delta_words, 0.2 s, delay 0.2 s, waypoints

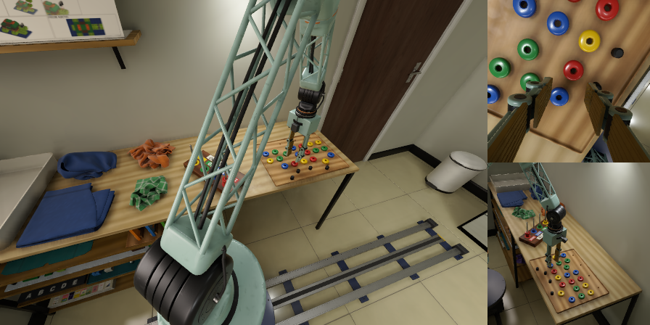R 269 636 721, -2 100 -1, 61 0 -79, 54. Base. Head -108 44. Camera 727, 0 69 72, 100 0 0

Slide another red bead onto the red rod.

R right 21 down 23 away 8 ccw 4 tipright 1 B500500500 E501500
